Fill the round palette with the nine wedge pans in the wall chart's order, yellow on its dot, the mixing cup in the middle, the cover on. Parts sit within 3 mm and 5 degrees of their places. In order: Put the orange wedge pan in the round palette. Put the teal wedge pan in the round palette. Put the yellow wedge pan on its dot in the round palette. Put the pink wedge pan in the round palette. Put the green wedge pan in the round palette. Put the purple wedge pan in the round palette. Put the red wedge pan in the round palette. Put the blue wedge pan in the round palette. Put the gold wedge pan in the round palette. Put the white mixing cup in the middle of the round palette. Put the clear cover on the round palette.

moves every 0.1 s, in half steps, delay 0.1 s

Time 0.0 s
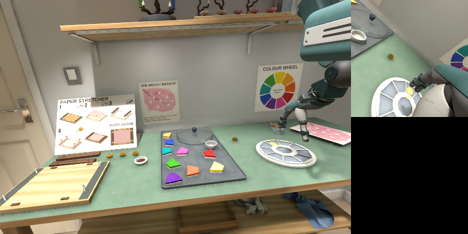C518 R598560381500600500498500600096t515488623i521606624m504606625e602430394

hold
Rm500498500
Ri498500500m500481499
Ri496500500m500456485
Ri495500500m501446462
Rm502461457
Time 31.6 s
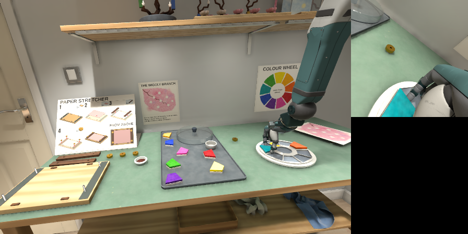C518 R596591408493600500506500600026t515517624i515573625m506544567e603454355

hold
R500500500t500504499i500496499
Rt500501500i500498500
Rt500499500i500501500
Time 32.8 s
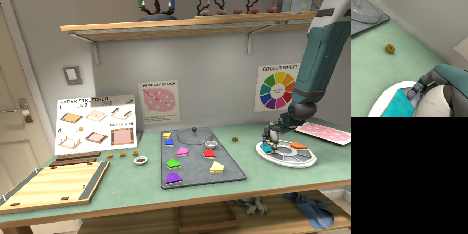C518 R596589408493600501506500600034t514513624i515581626m506544573e603452354

R469440487512484493500
R442438474522472489500
R421458463532464489500
R407482455539460489500
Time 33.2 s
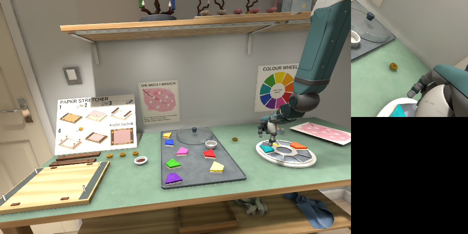C518 R583577402499598519482481597034t514513624i515581626m506543574e596444348

R395496453532458487500
R391500453522456485500
R389502454506454478500
R392502457493452473500
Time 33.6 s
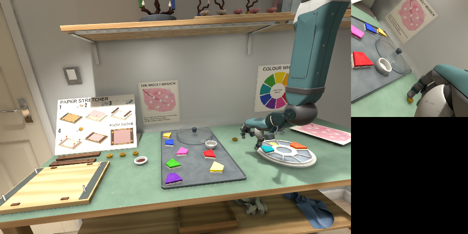C518 R564576395503595531453474584034t514513624i515581626m506543574e582446346

R394500461487452468500
R396502460487450467500
R398506461493452471500
R406514460497456477500
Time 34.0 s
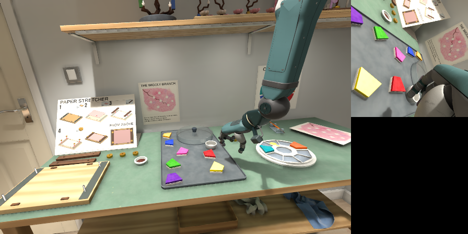C518 R540578386516595528419497559034t514513624i515581626m506543574e571442338

R432524469501468487500
R458528480502482495500
R477518490
R491506495500498500500
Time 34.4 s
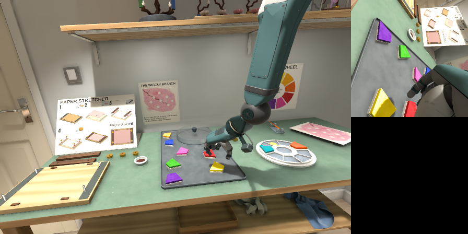C518 R533582383517594531413500549034t514513624i515581626m506543574e564446337

R497500497
hold
hold
hold
R502522499
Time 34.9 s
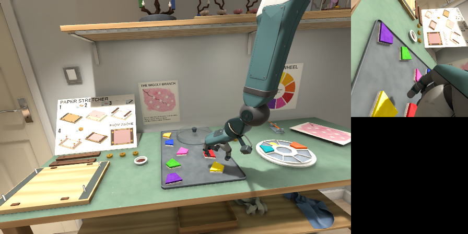C518 R532582382517594531413500548034t514513624i515581626m506543574e564446337

R503544501
R501552502
R500548500
R501530497
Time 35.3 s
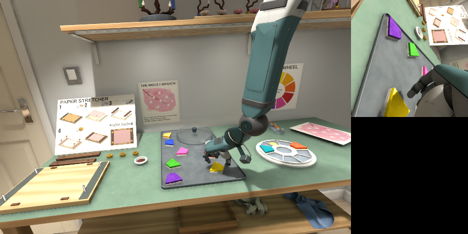C518 R533593382517594531413500549034t514513624i515581626m506543574e561455341

hold
hold
R500500500
Rt500505500i500495500
hold
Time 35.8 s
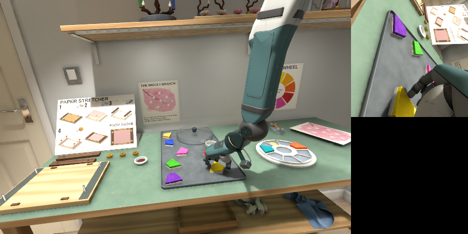C518 R533594382517593531413500549031t515515624i515578626m506543574e560456341

Ri500495500
Rt500504500i500494500
Rt500504500i500494500
Rt500499500i500498500
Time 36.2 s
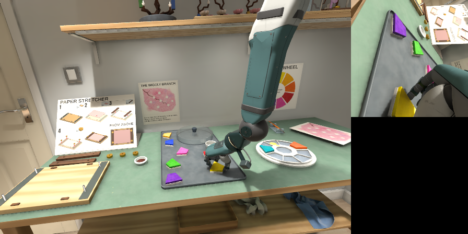C518 R533593382517593531413500549026t515518625i515574626m506543574e560456341

Rt501504499i501495499m500500499
Rt501505499m500500497
R500500500498502501500t501507499i501494499
R500498504490516506500m500500497
R500498506478530515500m500500497
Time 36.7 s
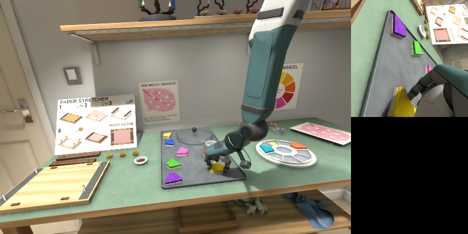C518 R533593382517595527415500553025t515518624i516573625m506543571e561456342

R502498506473542519500m500500497
R505498507473548524500
R505498507477546524500i500494499m500501498
R504498505482538520500
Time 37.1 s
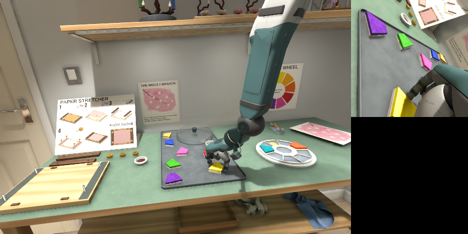C518 R533593383507600506434500575025t515518624i515573625m506544568e563455343

R503500501490522513500
hold
hold
hold
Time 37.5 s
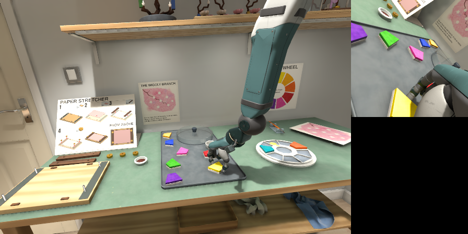C518 R533593383500600500445500584026t515518624i515573625m506545567e563455343

R501476502
R506452504500500500500
R532438515501506497500
R562438531501512497500
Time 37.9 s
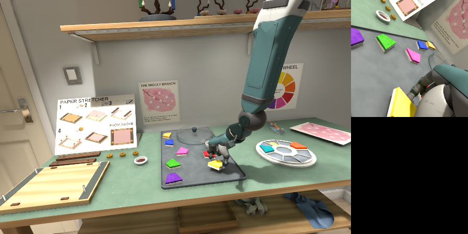C518 R534587383500600500446500584026t515518624i515573625m506545567e567448340

R582458545501518497500
R596482552501520497500
R604494555500520496500
R607498557502520495500
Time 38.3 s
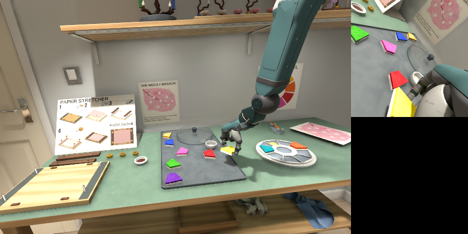C518 R553579393502600501458500591026t515518624i515573625m506545567e580443343

R607500558502520495500
R609502558502520495500
R609500558502520495500
R609500558502518495500
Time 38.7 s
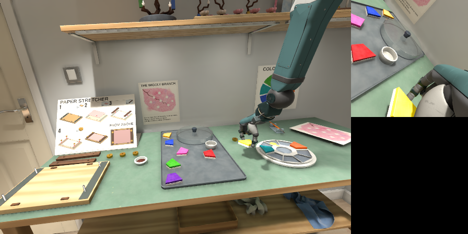C518 R575579405505600501472500596026t515518624i515573625m506545567e592444348

R609500558500518496500
R609502558500518496500
R606508555502516495500t499506499
R597518549503514497500
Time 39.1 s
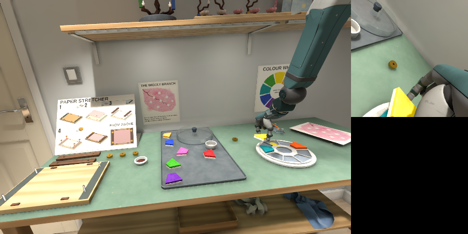C518 R598579417508600501485501599026t515518624i515573625m506545567e604448351

R568530535501510497500
R537534517499506498500
R517522506
hold
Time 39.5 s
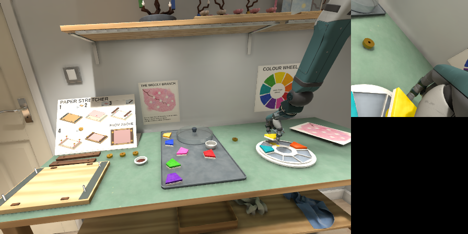C518 R611586424510600500492501600026t514518624i515573625m506545567e609454355

R502500499502500499500
hold
R500500500
R500502500
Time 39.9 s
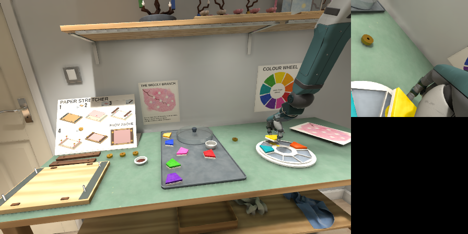C518 R611586424510599501492500600026t514518624i515573625m506545567e610455355

R500510500
R498520501501502502500
R499522503t501505500
R500520500
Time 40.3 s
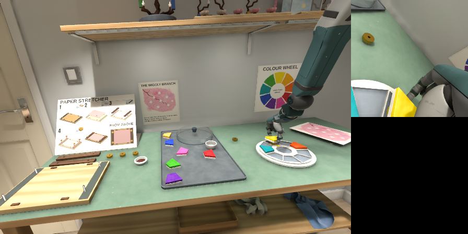C518 R611589424509600501493500600026t514518624i515573625m506545567e610458357

R500510500
R500504500
hold
hold
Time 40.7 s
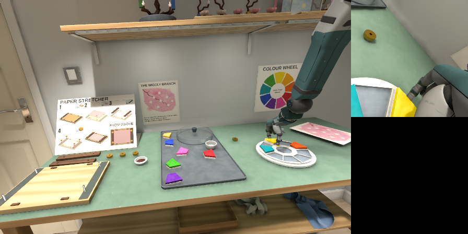C518 R611591424509600501493500600026t514518624i515573625m506545567e610459357

Rt500503500i500497500
Rt500501500i500500501
Rt500498500i500502500
Rt500496500i500504500
Rt500493500i500507499m500500502
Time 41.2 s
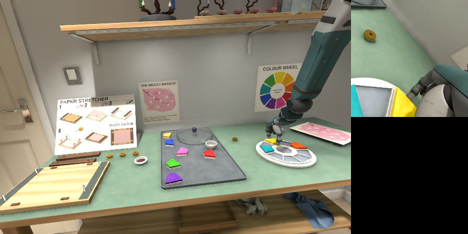C518 R611591424509600501493500600029t514516624i515576626m506545567e610459357

Rt501493500m500499504
Rt501494500m500499505
Rt501495500m500499505
R499490498t501497500m500500503
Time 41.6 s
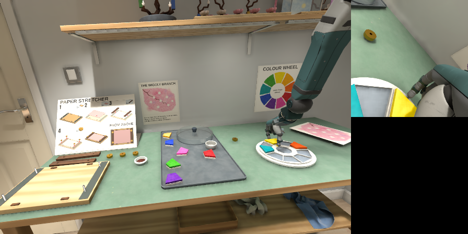C518 R611591424509600501493500600037t515510624i515581625m506543572e610459357

R497468499500498500500m500500502
R480446499503492497500t500503500
R450434494509484494500
R421444491512476493500t500503500
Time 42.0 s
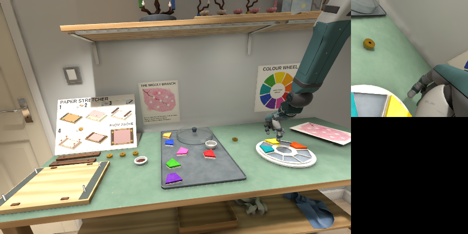C518 R604579423512599506484496599036t515511624i515581625m506543574e607450353

R397470490519470493500t500502500
R385490488520466492500
R381498487520466492500
R378500486516464491500
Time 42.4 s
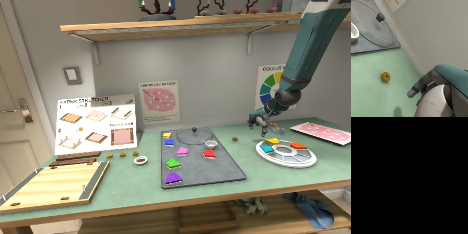C518 R583576422515596522462485591035t515512624i515581625m506543574e595448351

R378502486513464488500
R379502488507462486500
R379502488504460483500
R379502488503460481500
